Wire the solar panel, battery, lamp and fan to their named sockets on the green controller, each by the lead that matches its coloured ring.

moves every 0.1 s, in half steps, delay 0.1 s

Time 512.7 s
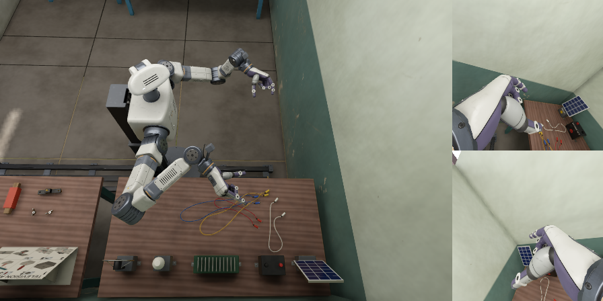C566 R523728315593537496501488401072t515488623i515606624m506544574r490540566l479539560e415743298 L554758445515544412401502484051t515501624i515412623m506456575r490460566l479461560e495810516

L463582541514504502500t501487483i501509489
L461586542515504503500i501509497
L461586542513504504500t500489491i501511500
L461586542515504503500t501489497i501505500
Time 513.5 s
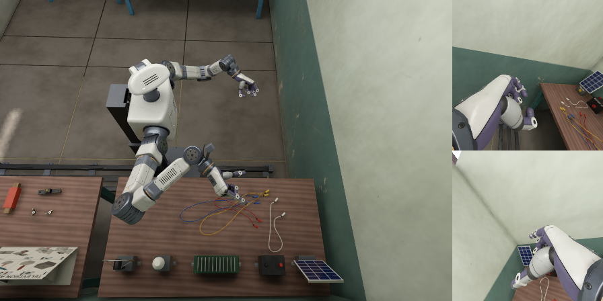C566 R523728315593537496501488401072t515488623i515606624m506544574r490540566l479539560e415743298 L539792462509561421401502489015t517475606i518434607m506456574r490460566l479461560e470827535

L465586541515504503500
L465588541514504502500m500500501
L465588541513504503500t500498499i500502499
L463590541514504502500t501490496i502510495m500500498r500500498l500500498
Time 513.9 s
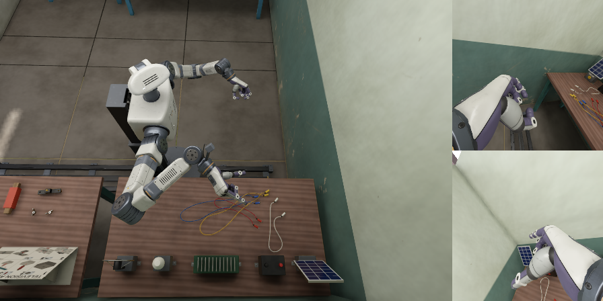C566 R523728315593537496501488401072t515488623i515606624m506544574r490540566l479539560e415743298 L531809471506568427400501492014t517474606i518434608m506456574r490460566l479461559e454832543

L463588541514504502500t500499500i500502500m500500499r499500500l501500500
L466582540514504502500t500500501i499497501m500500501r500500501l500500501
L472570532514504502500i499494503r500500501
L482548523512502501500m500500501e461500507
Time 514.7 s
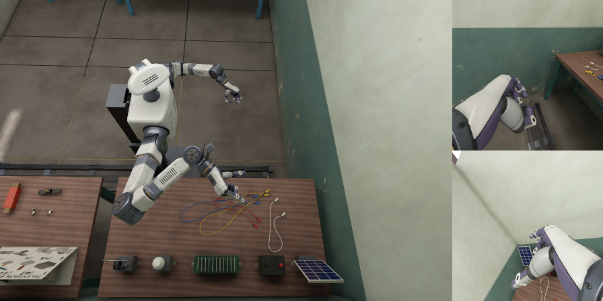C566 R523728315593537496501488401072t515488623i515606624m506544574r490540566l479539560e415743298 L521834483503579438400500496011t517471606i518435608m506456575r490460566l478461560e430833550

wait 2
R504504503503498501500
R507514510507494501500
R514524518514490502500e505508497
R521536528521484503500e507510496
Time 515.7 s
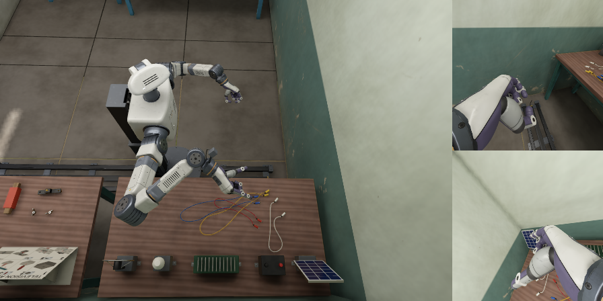C566 R528737323591538517515509401072t515488623i515606624m506544574r490540566l479539560e417747296 L521834483503579438400500496011t517471606i518435608m506456574r490460566l478461560e431833550

R523562585564468508500e519534488
R519560594572466508500e521540489
R512554602580466511500e521546489
R504542606590468513500e521550489
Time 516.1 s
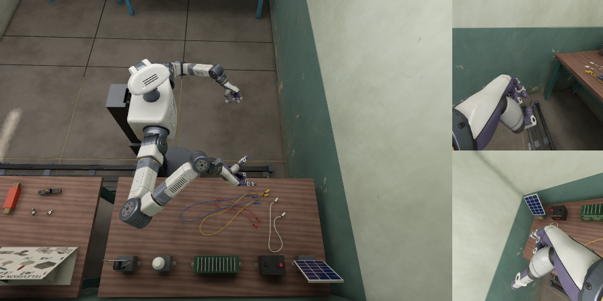C566 R532749341582527550533548419072t515488623i515606624m506544574r490540566l479539560e421753294 L521834483503579438400500496011t517471606i518435608m506456574r490460566l478461560e430833550

R498528606598472515500e525552492
R494510602606474518500e523554493
R489498593613478523500e524560494
R490482577619480527500
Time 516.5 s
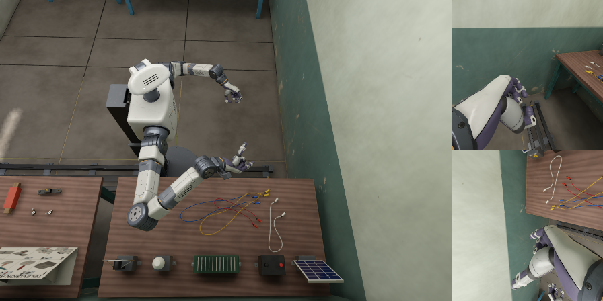C566 R532754362569493572537589472072t515488623i515606624m506544574r490540566l479539559e425762293 L521834482503579438400500496011t517471606i518435608m506456574r490460566l478461560e431833550

R494470559623484534500e521568496
R502466535626488539500e519562502
R512466510627494547500e515558503
R521474489632496552500e519576506
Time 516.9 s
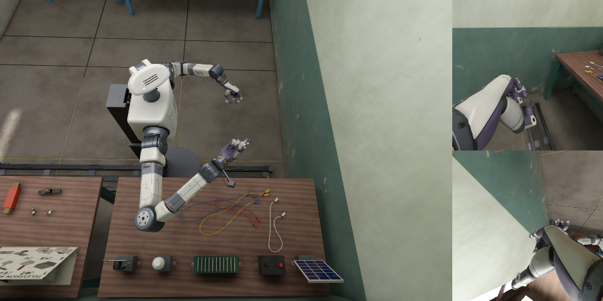C566 R531747374569453555516584552072t515488623i515606624m506544574r490540566l479539559e429774292 L521834482503579438400500496011t517471606i518435608m506456574r490460566l478461560e431833550

R533490468630500557500e516574510
R543514453628502562500e515576512
R549538446624504567500
R551564445621506571500
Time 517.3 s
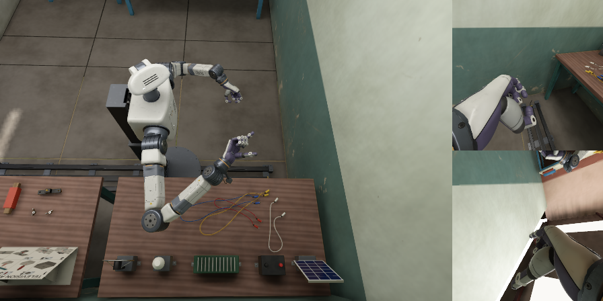C566 R537745367588454510496513599072t515488623i515606624m506544574r490540566l479539559e432788294 L521834482503579438400500496011t517471606i518435608m506456574r490460566l478461560e431833550

R549590450616508573500e508570521
R541612461611508576500e506572524
R532634475604508580500e504568525
R519642493596508579500e501560524
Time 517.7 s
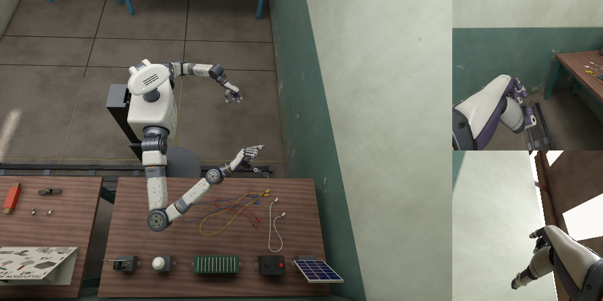C566 R548763356599507488514438577072t515488623i515606624m506544574r490540566l479539559e434802297 L521834483503579438400500496011t517471606i518435608m506456574r490460566l478461560e431833550

R505648509590506580500e499556525
R490648525583506579500e498552526
R476642537574504579500e498548526
R464630548566504576500e498544526
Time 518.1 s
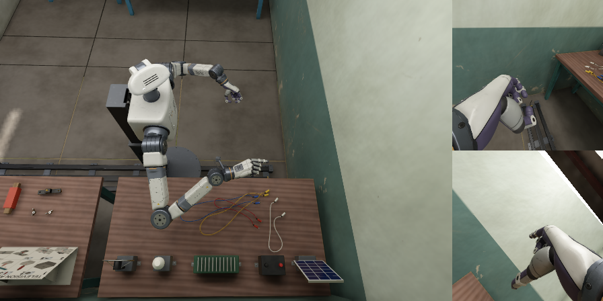C566 R549794358579560506557423529072t515488623i515606624m506544574r490540566l479539559e434813302 L521834483503579438400500496011t517471606i518435608m506456574r490460566l478461560e431833550

R454616555557502572500e498538523
R447600559550500567500e497534521
R442586559544498560500e495532521
R444568553537498555500e497528520
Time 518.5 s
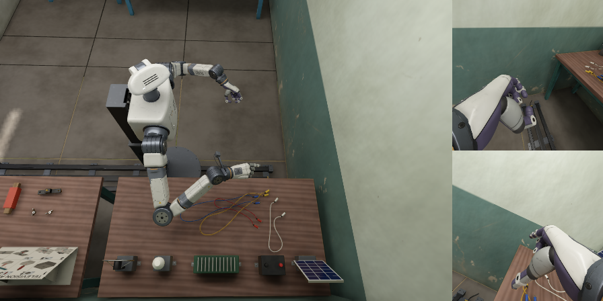C566 R539819369543583536589454501072t515488623i515606624m506544574r490540566l479539559e433822307 L521834483503579438400500496011t517471606i518435608m506456574r490460566l478461560e430833550

R447554550531496547500e497522517
R452542542524496539500e498518514
R459532534519496533500e497514513
R468522525513496525500e500510509
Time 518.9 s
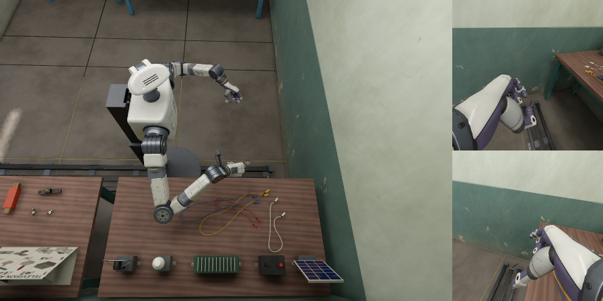C566 R527831380514582555599486495072t515488623i515606624m506544574r490540566l479539559e432827311 L521834482503579438400500496011t517471606i518435608m506456574r490460566l478461560e431833550

R478514518509498518500
R489508510505498509500
hold
hold
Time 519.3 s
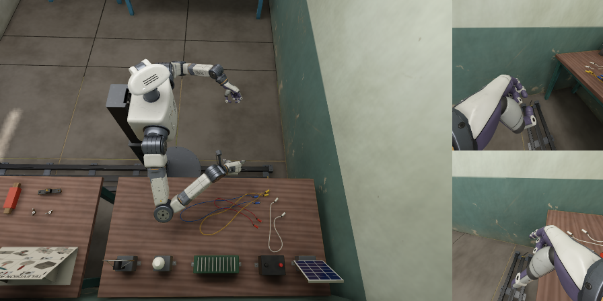C566 R521834384502579561600500496072t515488623i515606624m506544574r490540566l479539559e432828312 L521834483503579438400500496011t517471606i518435608m506456574r490460566l478461560e431833550

R500500500500500500500
hold
Rt500503501i500497501
R501508497499512498500t500512501i500489501
R503520492496528497500i500489501
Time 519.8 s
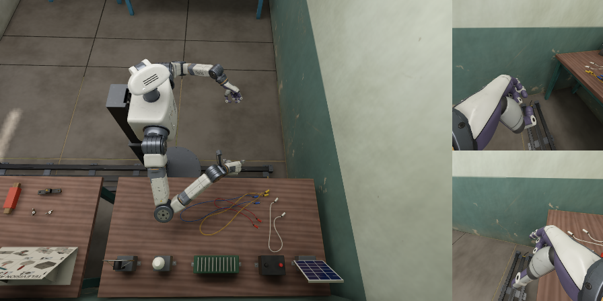C566 R521834384502579561600500496069t515489624i515604624m506544574r490540566l479539559e432828312 L521834483503579438400500496011t517471606i518435608m506456574r490460566l478461560e431833550

R502528490495538498500t500511500i500487497
R502528490495540498500t500509496i500487489
R503528492495540498500t500511489i500486483
R504528491493540499500t501512483i501489486
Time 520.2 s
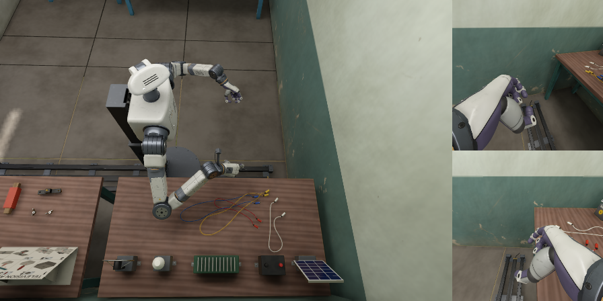C566 R523839382518581556596498472043t515505623i516583618m506544574r490540566l479539559e427834317 L521834483503579438400500496011t517471606i518435608m506456574r490460566l478461560e431833550

R504530491493540499500t501509486i501490493
R504528491493540499500t501512492i501490499
R503530492493540499500t501511497i501495500
R503530492493540499500t501510499i501495500
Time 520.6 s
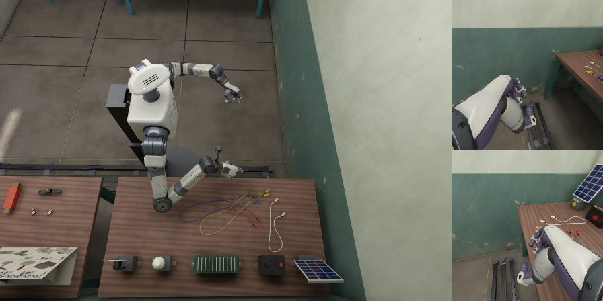C566 R524845380533583546585496447022t517520607i517570608m506544574r490540566l479539559e425843328 L521834482503579438400500496011t517471606i518435608m506456574r490460566l478461560e431833550

R503530492493540499500t500501499i501496498m500500499r500500499
R504528491492540502500t499496500i500498500m499500500r500499500
R504528491492540502500t500500501i500499500m499500500r500499500
R504528491492540502500t500503501r500500501
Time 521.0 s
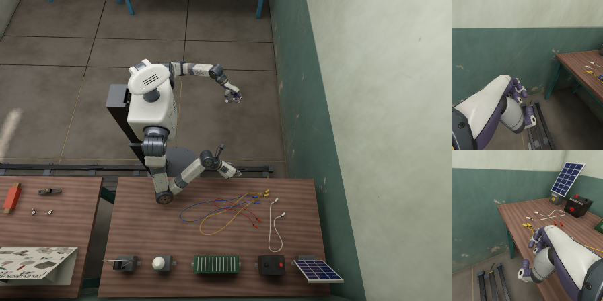C566 R525851378543585531567493426017t517523606i518566607m506544574r490540566l479539559e424850340 L521834482503579438400500496011t517471606i518435608m506456574r490460566l478461560e431833550

R503530492495538503500r500501500e509520554
R504526494495536503500t501505498i501494498m501500500r500501499e514516549
R502518495496526502500t501513494i502487494m501500497r500500497l501501498
R501510497496514502500t500501499i500499500m501500500r500499500l500501500
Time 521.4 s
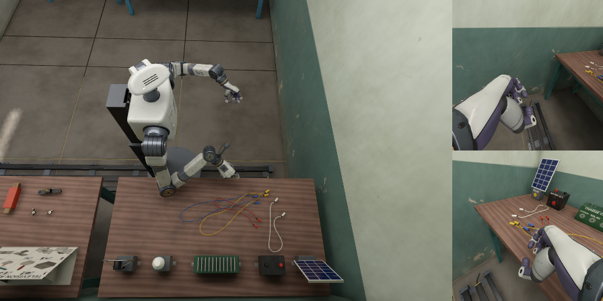C566 R526857376548586516546491412010t517529606i518563606m506544574r490541566l479539559e426855351 L521834482503579438400500496011t517471606i518435608m506456574r490460566l478461560e431833550

R501504497498506501500t500497502i499505503m500500501r500500501l500500501
hold
hold
Rt500499500i500501500
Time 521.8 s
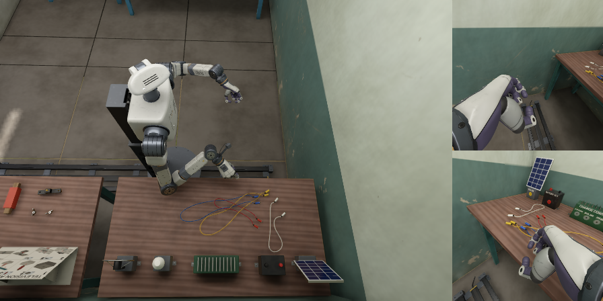C566 R526857375548587513543490410011t518528607i518565608m506544574r490540566l479539560e426855354 L521834482503579438400500496011t517471606i518435608m506456574r490460566l478461560e431833550

B504500496
B512500488
B522500476
B532500465
B542501455
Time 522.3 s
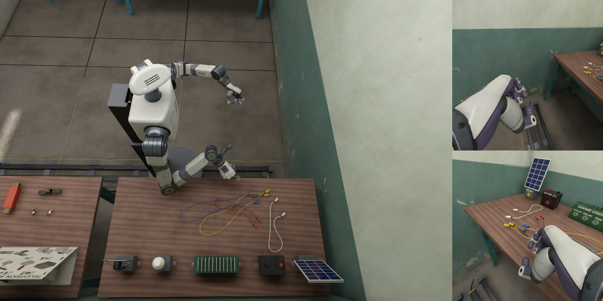C566 R527857372549586512540490409011t518528606i518565608m506544574r490540566l479539560e428855354 L526834479501579438400500499011t517471606i518435608m506457574r490460566l478461560e438833549

B551503447
B558506441
B563509435
B567512430
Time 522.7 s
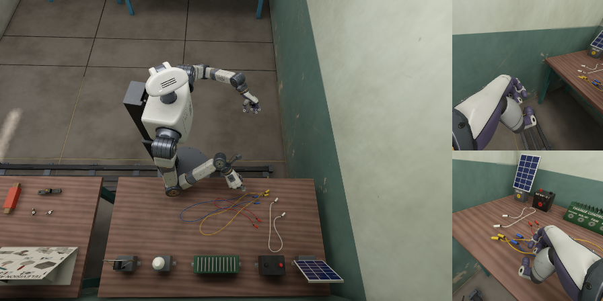C566 R538857355550586505526490404011t518528606i518565608m506544574r490540566l479539560e436855352 L552834461492579439401500513011t517471606i518435608m506457574r490460566l478461560e475833544

B568516428
B569520427
B567522428
B562525431
